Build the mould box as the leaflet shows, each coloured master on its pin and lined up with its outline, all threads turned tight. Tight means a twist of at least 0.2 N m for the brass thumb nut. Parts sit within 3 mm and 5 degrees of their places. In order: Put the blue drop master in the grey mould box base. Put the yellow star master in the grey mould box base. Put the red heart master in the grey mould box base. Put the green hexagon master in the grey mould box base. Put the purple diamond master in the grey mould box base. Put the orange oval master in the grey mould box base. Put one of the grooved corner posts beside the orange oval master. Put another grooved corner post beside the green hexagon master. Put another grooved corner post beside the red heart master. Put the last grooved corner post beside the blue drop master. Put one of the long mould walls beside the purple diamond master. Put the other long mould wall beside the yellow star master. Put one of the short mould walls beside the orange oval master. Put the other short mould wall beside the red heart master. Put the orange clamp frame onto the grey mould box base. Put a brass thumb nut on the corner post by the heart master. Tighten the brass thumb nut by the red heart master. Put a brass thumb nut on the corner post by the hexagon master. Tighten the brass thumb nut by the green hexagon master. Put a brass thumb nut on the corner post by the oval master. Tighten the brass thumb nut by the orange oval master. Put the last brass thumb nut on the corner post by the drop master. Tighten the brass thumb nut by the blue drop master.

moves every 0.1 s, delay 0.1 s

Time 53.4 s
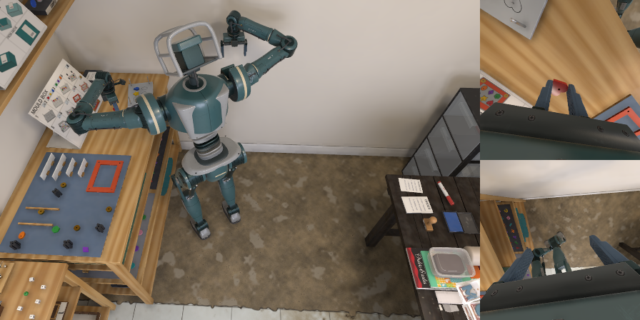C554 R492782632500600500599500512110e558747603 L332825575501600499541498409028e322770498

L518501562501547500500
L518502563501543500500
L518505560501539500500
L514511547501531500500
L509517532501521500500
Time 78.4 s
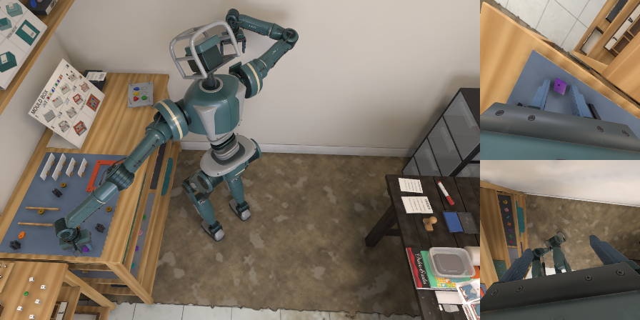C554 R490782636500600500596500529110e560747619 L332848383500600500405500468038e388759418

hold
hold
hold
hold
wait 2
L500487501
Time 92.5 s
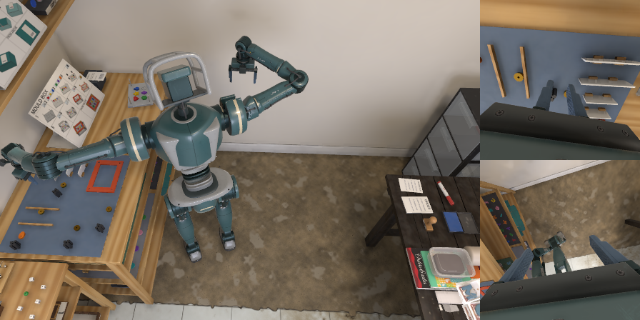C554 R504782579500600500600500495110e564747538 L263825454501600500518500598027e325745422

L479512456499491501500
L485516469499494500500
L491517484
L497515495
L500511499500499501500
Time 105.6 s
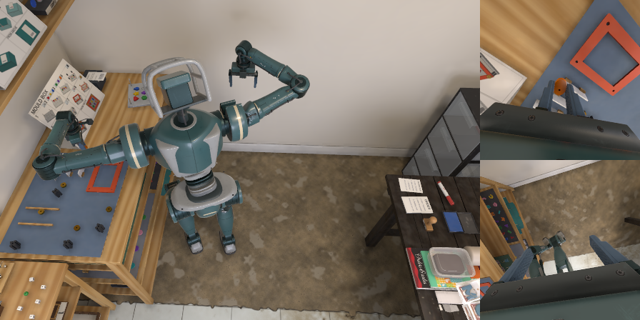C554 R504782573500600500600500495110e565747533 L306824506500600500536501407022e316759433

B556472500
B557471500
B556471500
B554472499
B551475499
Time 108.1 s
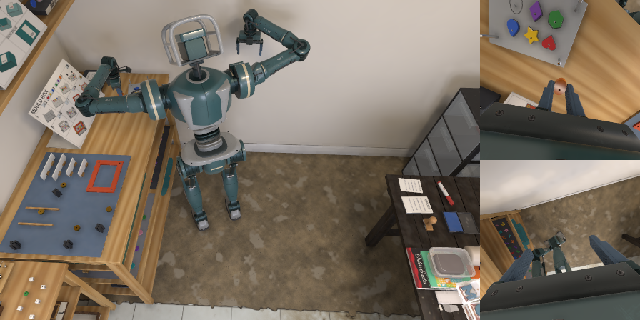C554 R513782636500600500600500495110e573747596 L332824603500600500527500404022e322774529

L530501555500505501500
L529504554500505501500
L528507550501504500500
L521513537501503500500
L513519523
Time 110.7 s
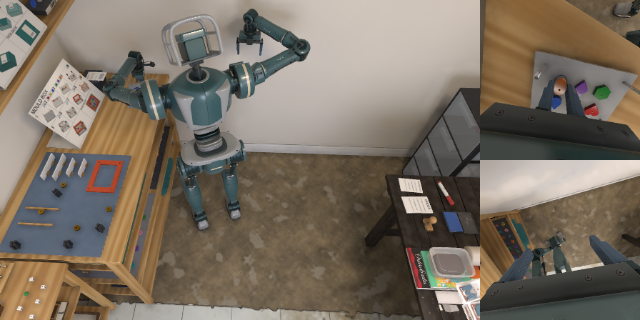C554 R513782636500600500600500495110e573747596 L351844639499600501518501402022e340785565

L500505500
L500505500
L500504500
hold
hold
L500501500500500500510
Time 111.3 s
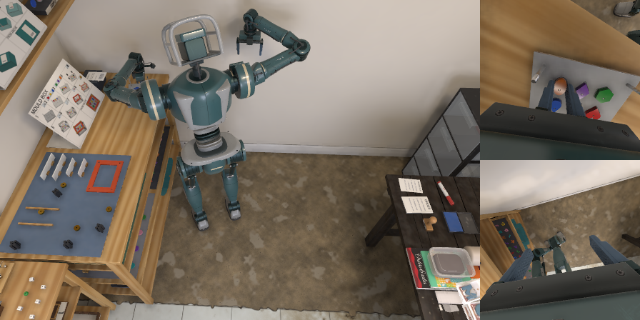C554 R513782636500600500600500495110e573747596 L351846639499600500518501402022e340786565

hold
hold
hold
L500493500
L500482500
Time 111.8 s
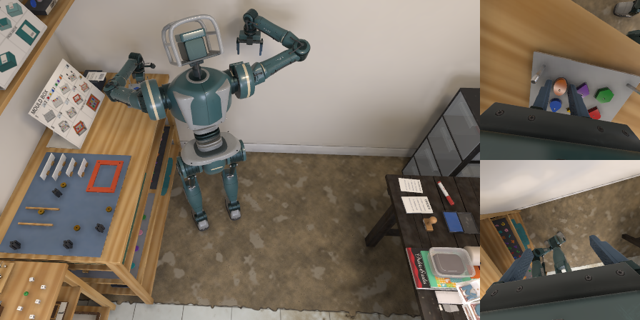C554 R513782636500600500600500495110e573747596 L351846639499600500518500402032e340786565

L500470500
L500461500
L496463494500498500500
L490472483500495500500
L481483469499490500508
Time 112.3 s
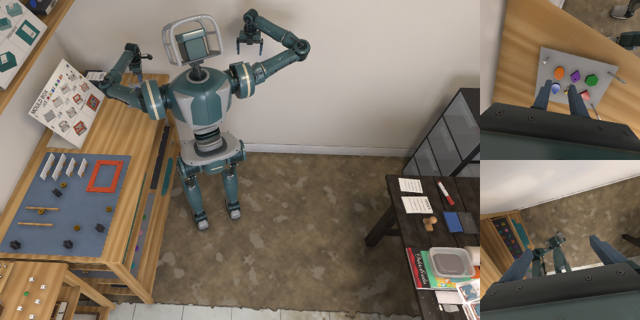C554 R513782636500600500600500495110e573747596 L350829637499600501520501402032e337780564

L473491455499486499500
L469496447500483499500
L468499444500481500500
L468500443500480500500
L468501443500479500500
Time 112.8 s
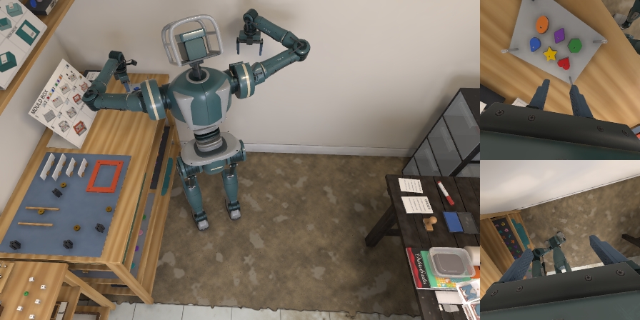C554 R513782636500600500600500495110e573747596 L335825610499600500548501412040e325777540

L468500443500478500500
L469500442500477500500
L471500442500476500500
L472500441499475500500
L472500441499475500500
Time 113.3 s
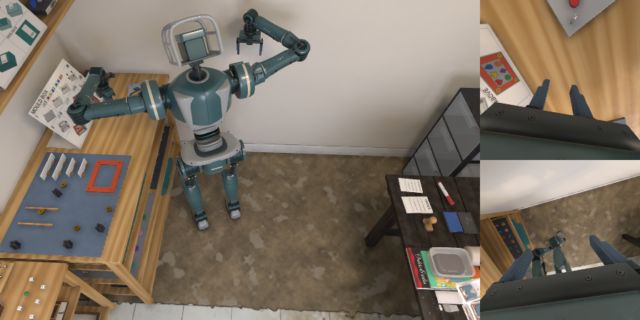C554 R513782636500600500600500495110e573747596 L318825578499600500581501442040e322765506

L473500440500475500500
L474500439500474500500e520468459
L476500439500474500500e522474463
L477499439500474500500
L478499438500474500500
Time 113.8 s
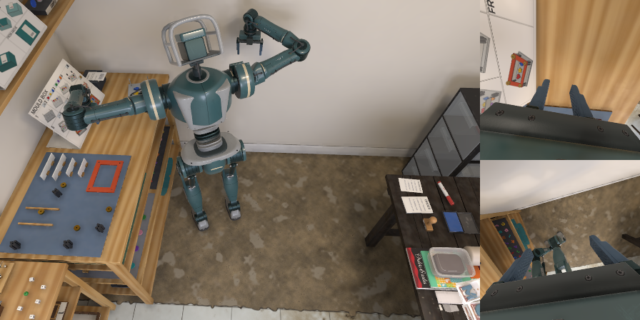C554 R513782636500600500600500495110e573747596 L304825545499600500599501488040e332747482

L479500438500475500500
L481500438500475500500
L482500437500475500500e521490481
L483500437500476500500e519495483
L485500437499477500500e517497485
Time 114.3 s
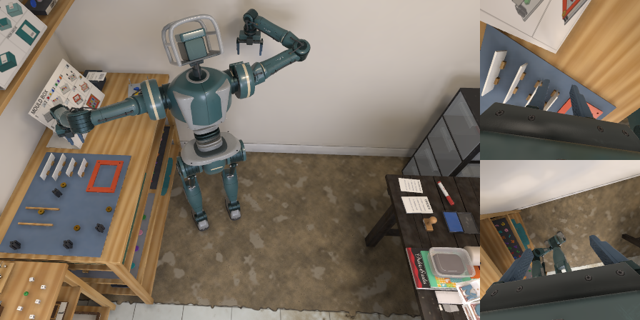C554 R513782636500600500600500495110e573747596 L293825510500600500593500536040e345737469

L486500437499478500500
L486500437500478500500
L486499437500479500500
L486500437500481500500
L486502437499483500500e500515495
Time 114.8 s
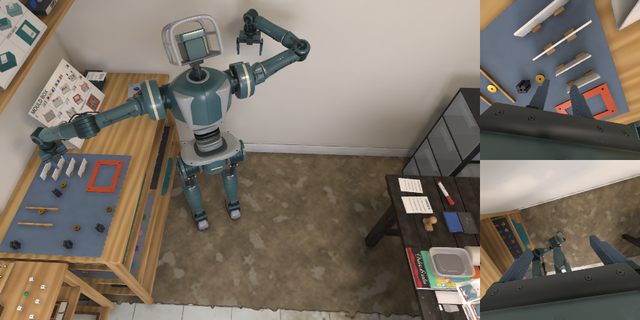C554 R513782636500600500600500495110e573747596 L285825475500600500570500571040e351737463

L488505444499485500500e496519497
L490509456499488500500
L493512472499493500500
L497514488499497501500
L499512497500499501500
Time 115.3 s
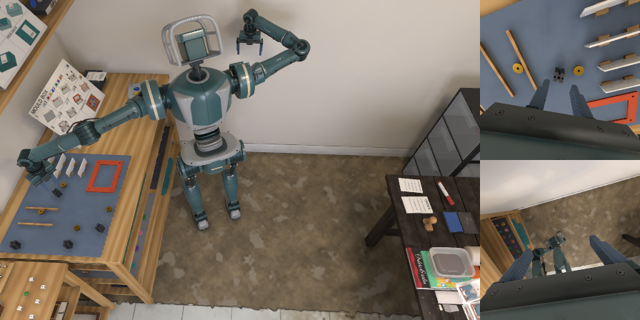C554 R513782636500600500600500495110e573747596 L280830451500600500553500585040e349746462

L499508500
L499505500
hold
hold
hold
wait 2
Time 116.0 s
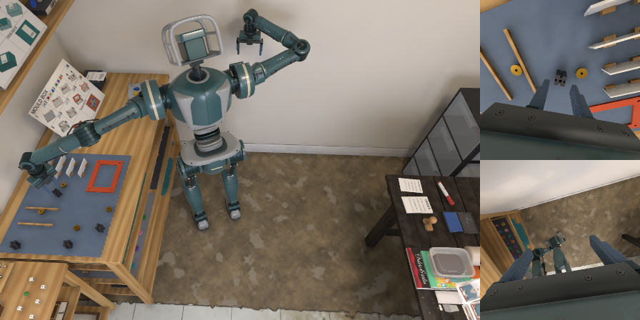C554 R513782636500600500600500495110e573747596 L280833451500600500552500585040e348749462

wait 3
L500514501
L499527501500499500500
L498525501
L499516501
L500507500
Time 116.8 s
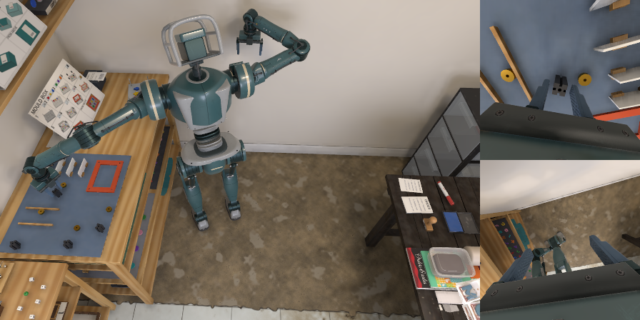C554 R513782636500600500600500495110e573747596 L280842451500600500551500586040e346754463

hold
hold
hold
L500500500500500500460
hold
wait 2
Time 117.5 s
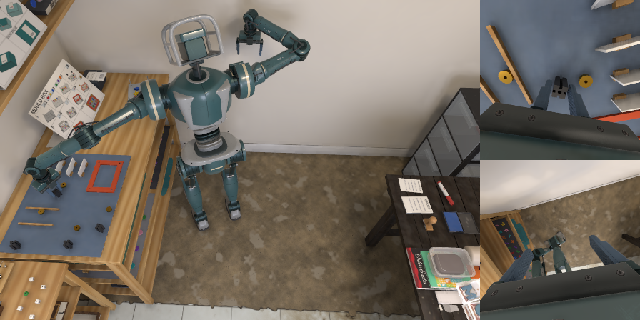C554 R513782636500600500600500495110e573747596 L280843451500600500551500586027e346755463

hold
hold
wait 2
L501488500
L501473501
L502458503500503499500
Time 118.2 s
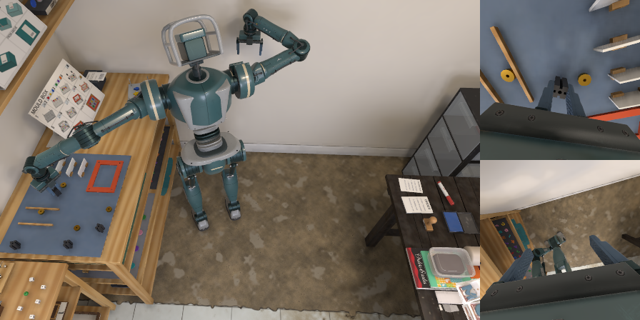C554 R513782636500600500600500495110e573747596 L280840451500600500551500586023e346753463

L503449510500507499500e513472495
L506454528500511500500e515471495
L510467546501514500500
L513482558501516499500
L514493563500517499500
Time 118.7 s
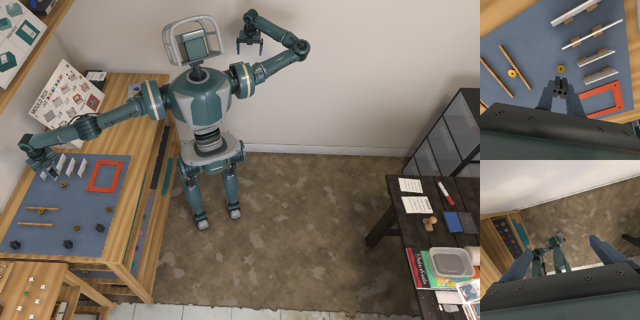C554 R513782636500600500600500495110e573747596 L283817466500600500567500575023e353738461

L514499565500519500500
L515500565501520500500e494496506
L516500565501520500500e491501507
L516501565501521500500
L517501565501523499500
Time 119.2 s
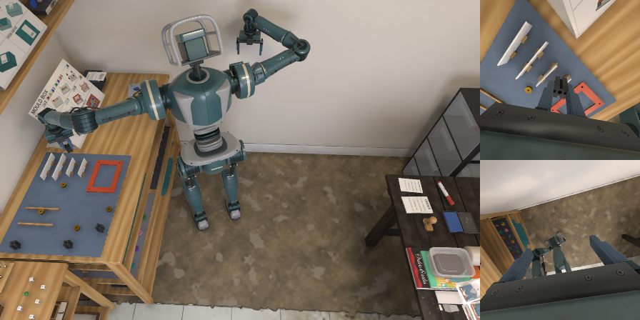C554 R513782636500600500600500495110e573747596 L292816502500600499589501545023e351733465

L517500564501523499500
L518500563500523500500
L519500563500524500500e475517521
L521500563501524499500e474523523
L522501563501524499500
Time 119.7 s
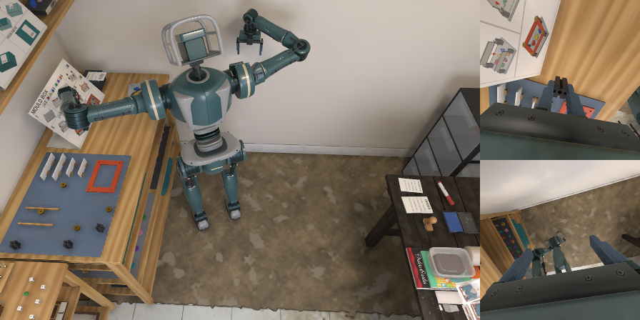C554 R513782636500600500600500495110e573747596 L302816537500600499600500501023e339737475

L523501563500524500500
L524500563500524500500
L525500562501524500500
L526501560501524500500
L528500560501524500500
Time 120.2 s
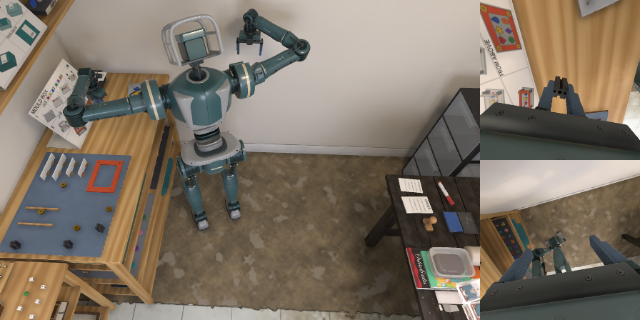C554 R513782636500600500600500495110e573747596 L315816572500600500589500455023e325756495

L529500560500523500500
L531500560500522500500e500532564
L533500559500522500500e505521563
L534500558501522500500e511517562
L534500557501521500500
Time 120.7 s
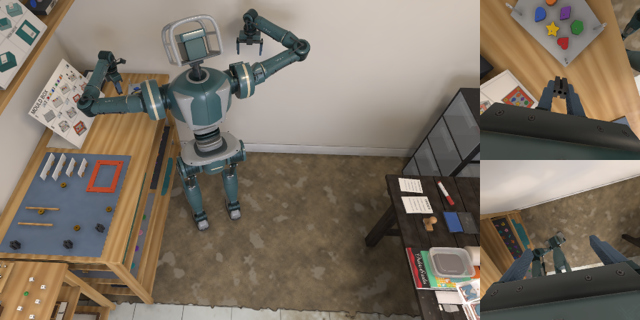C554 R513782636500600500600500495110e573747596 L331816604500600500562500422023e322775528

L534501557500520500500
L535501557500518500500
L535501557501517500500
L533503554501516500500
L527507545501513500500
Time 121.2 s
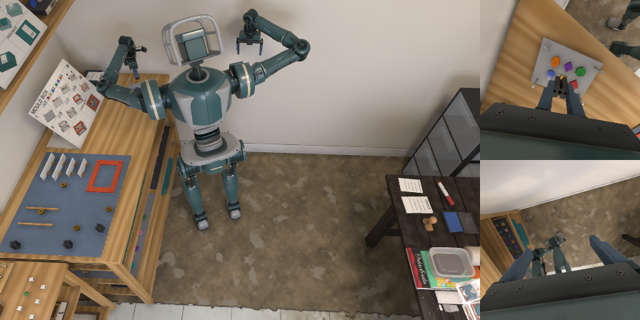C554 R513782636500600500600500495110e573747596 L350817636501600500530499405023e335779562

L520511535501509500500
L511514520501505500500
L504515508501502500500
L500512501
L500507500
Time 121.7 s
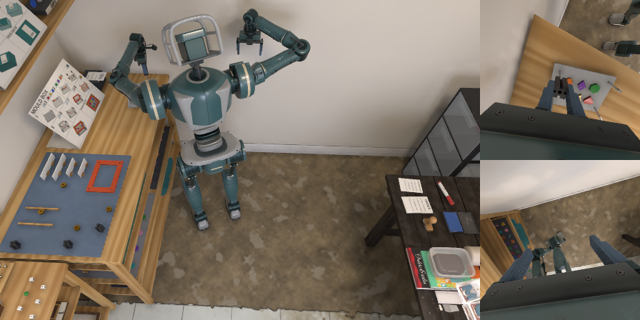C554 R513782636500600500600500495110e573747596 L357823649500600500518500402023e347778576

L500504500
hold
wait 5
L500501500
L500503499501501500500
L500504499
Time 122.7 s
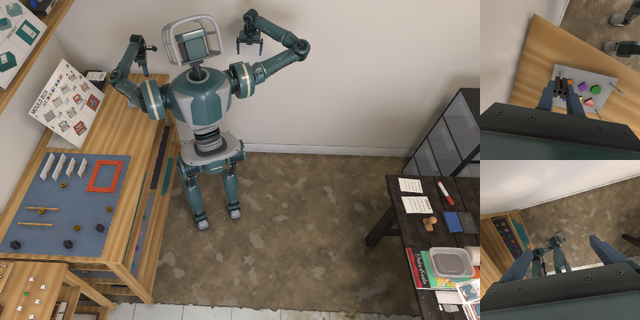C554 R513782636500600500600500495110e573747596 L357825649501600500518500402023e347779576

L500505500
L500505501
L500505500
L500505500
L500506500
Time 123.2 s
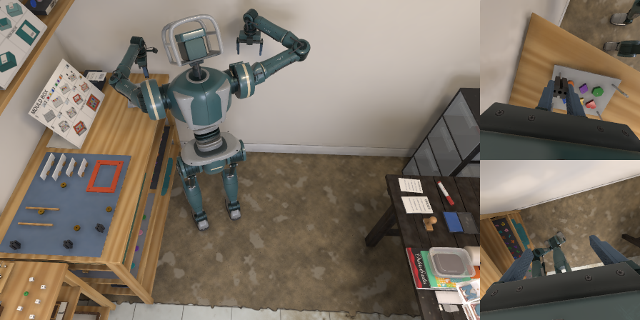C554 R513782636500600500600500495110e573747596 L357827649501600501518501402023e346780575

L500506500
L500505500
L500505500
L500506500
L500506500
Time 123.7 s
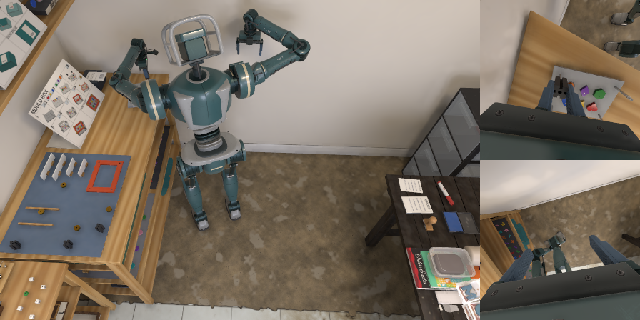C554 R513782636500600500600500495110e573747596 L357830649501600501518501402023e347782575

L500505500
L500505500
L500505500
L500505500
L500505500
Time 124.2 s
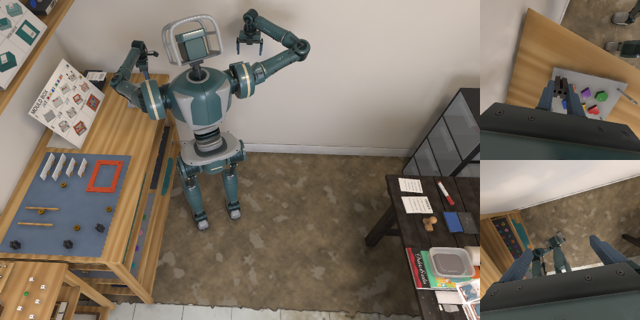C554 R513782636500600500600500495110e573747596 L357834649501600501518501402023e347783574

L500506500
L500506499
L500506499
L500505500
L500506500
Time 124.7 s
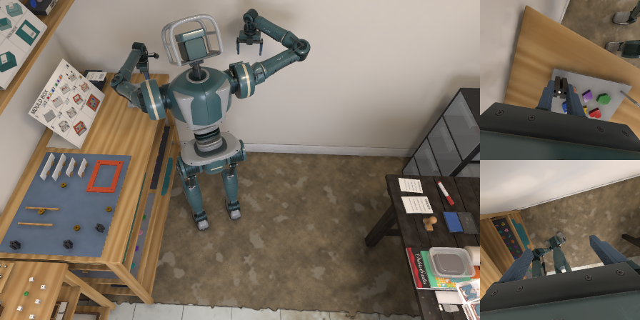C554 R513782636500600500600500495110e573747596 L357837649501600502518501402023e347784574

L500506500
L500505500
L500505500
L500505500
L500505499
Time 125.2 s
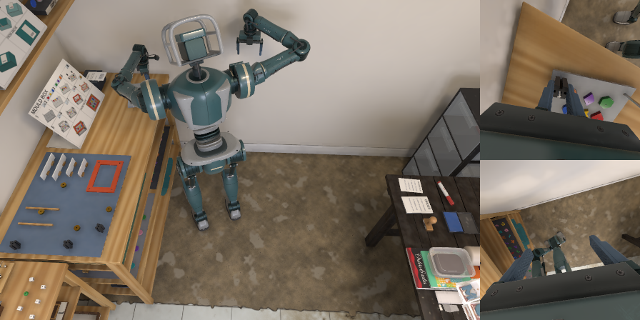C554 R513782636500600500600500495110e573747596 L357840649501600501518501402023e348785574

L500504499
hold
hold
hold
L500501500500500500510
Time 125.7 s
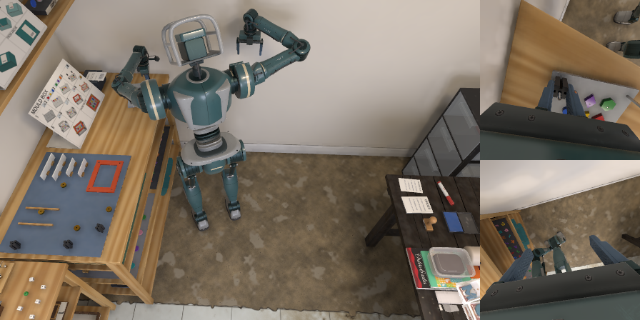C554 R513782636500600500600500495110e573747596 L357841649501600502518501402023e348786574

L500501500500500500509
hold
hold
L500492500
L500480500
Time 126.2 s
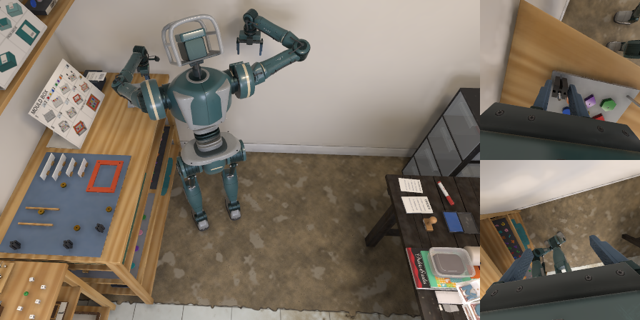C554 R513782636500600500600500495110e573747596 L357841649501600501518501402032e348786574

L499471498
L498469495
L493474483500500500508
L485482465500501500500
L477490449499502500500e467505455
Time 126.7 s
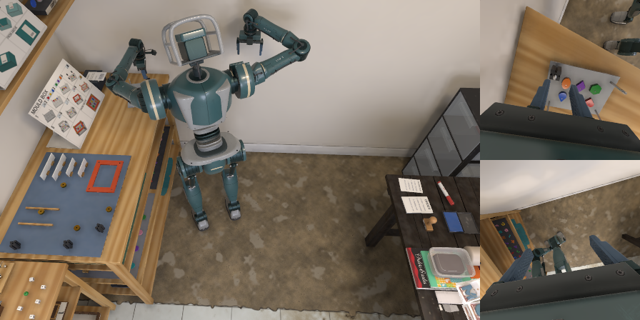C554 R513782636500600500600500495110e573747596 L355827644500600502517502401040e343781571

L474495441499503499500
L473499438499503500500
L472500437499503500500
L472500436499503499500
L472499436499503499500
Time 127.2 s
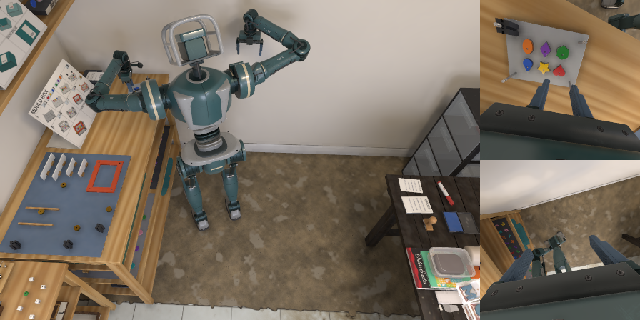C554 R513782636500600500600500495110e573747596 L341825610500600501512501401040e326781541

L473500438499503500500
L473500439499503500500
L477499446
L482499459500501500500
L489500475
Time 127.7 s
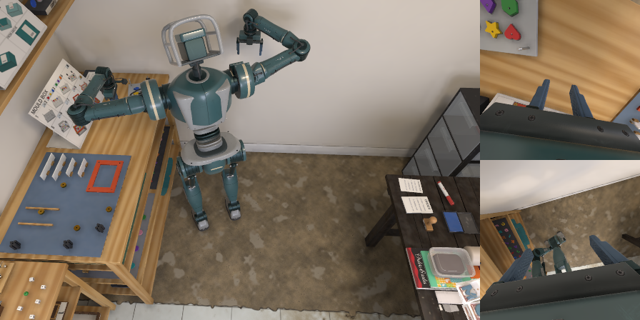C554 R513782636500600500600500495110e573747596 L327824578500600501507501400040e322766506

L496500490499501500500
L499500498
hold
hold
B499501503
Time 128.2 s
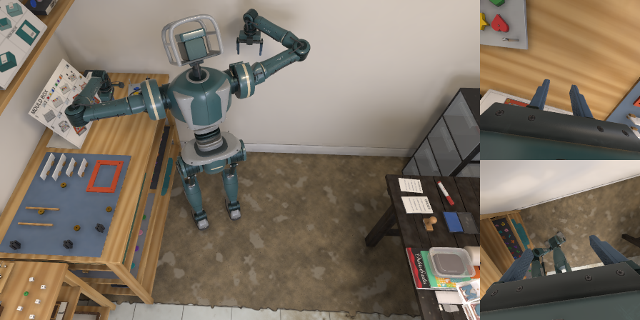C554 R513782636500600500600500495110e573747596 L326824574500600500506500400040e323761500

B499501511
B498502523
B497503535
B496504546
B495504556
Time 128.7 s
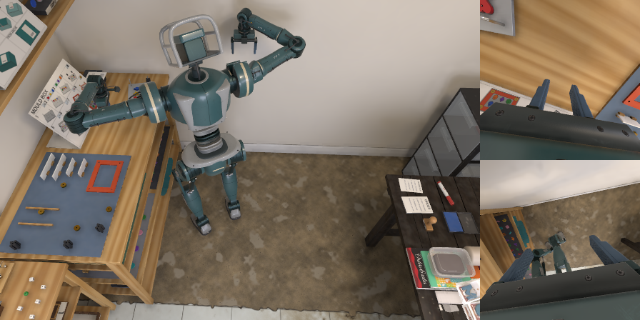C554 R503782639500600500600500503110e568747602 L322824562500600500514500401040e325761490

B494505563
B493506569
B493506573
B493506575
B493506575
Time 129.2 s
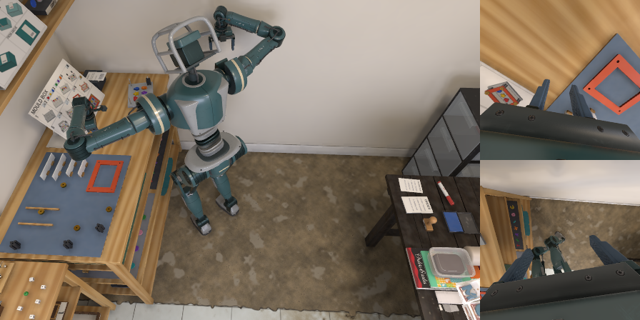C554 R471782643500600500596500529110e545747623 L316824521500600500540500408040e337761455

B493506573
B494506568
B494505562
B495504555
B496503545
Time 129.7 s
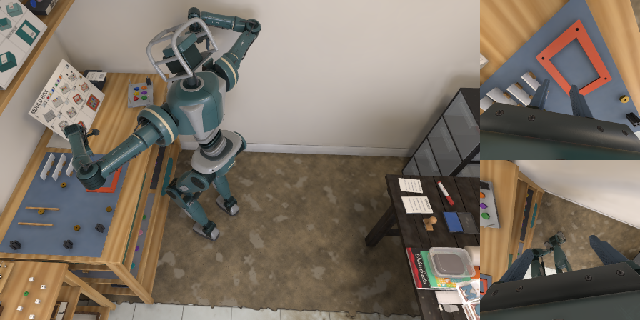C554 R439782638500600500585500553110e514747639 L321824480500600500562500422040e360761420

B497503534
B498502523
B499501511
hold
hold
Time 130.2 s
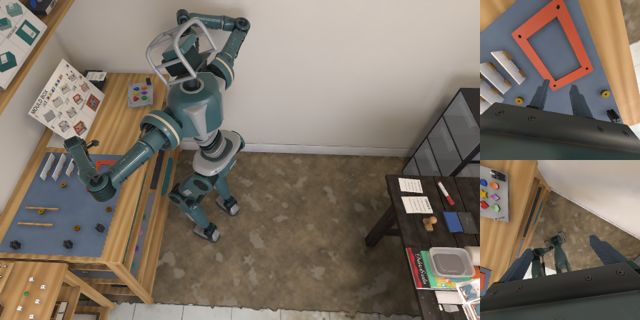C554 R428782635500600500580500561110e500747643 L326824466500600500569500428040e372761408

L504500487500498500500 B500500500
L508500471500495500500
L513501454500490500500
L516501442500486500500
L518500435500483500500
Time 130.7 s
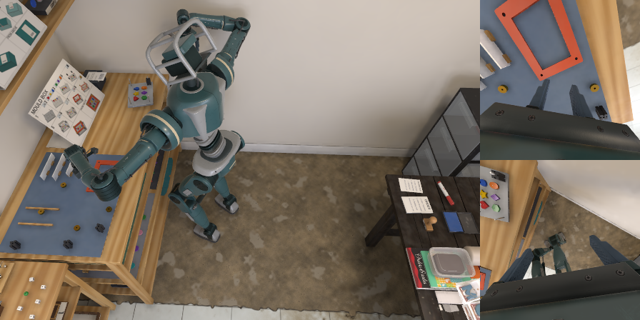C554 R428782635500600500580500561110e500747643 L330825451500600500577500436040e381752404

L519500433500482500500e542467493
L519502433500481500500e538476496
L518503435500482500500e530482499
L516507444499486500500e522490499
L513511456499490500500e512496499
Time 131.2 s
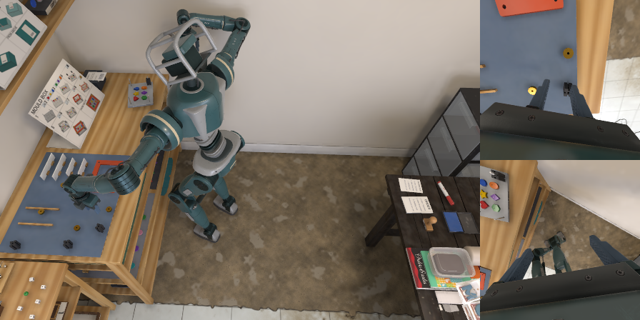C554 R428782635500600500580500561110e500747643 L340826415500600500594500466040e402734400

L508514473500494499500
L503514489
L500512498499499500500
L500508500
hold
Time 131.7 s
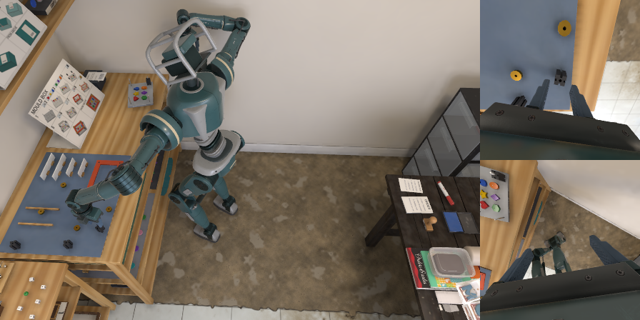C554 R428782635500600500580500561110e500747643 L343833406500600500597500474040e404735400

hold
hold
L500500500
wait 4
L500514501
L500526501
L500524500
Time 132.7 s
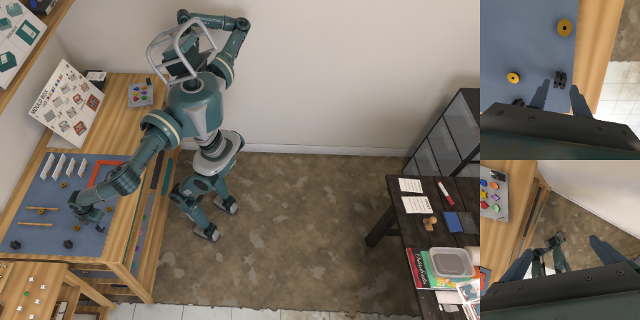C554 R428782635500600500580500561110e500747643 L343837406500600500596500474040e403736400

L500515500
L501507500
hold
L500500500
hold
L500500500500501500460
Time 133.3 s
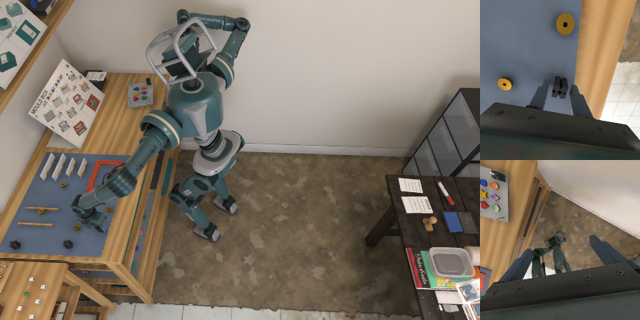C554 R428782635500600500580500561110e500747643 L343843406500600500597500474040e399738400

hold
hold
hold
hold
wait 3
L500487500
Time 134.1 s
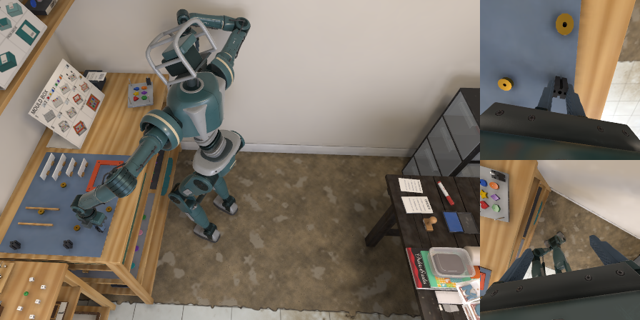C554 R428782635500600500580500561110e500747643 L343843406500600500596500473023e399738400

L500472501
L499460506501502500500e520488500
L498455514501505500500
L497463533500510500500
L496476553500514500500
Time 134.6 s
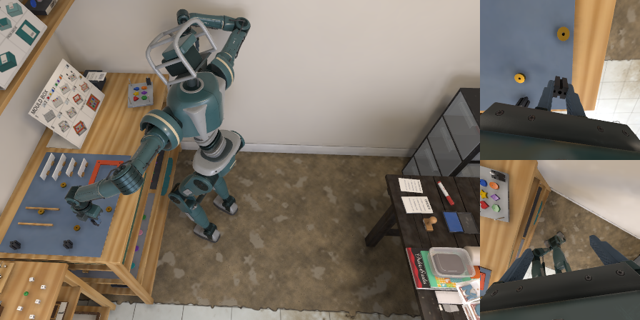C554 R428782635500600500580500561110e500747643 L343827409500600500595501469023e406733400

L495489564500517499500
L495497567500519499500
L495500568501520500500
L496500569501520500500e462531502
L497500569501520500500e456540507
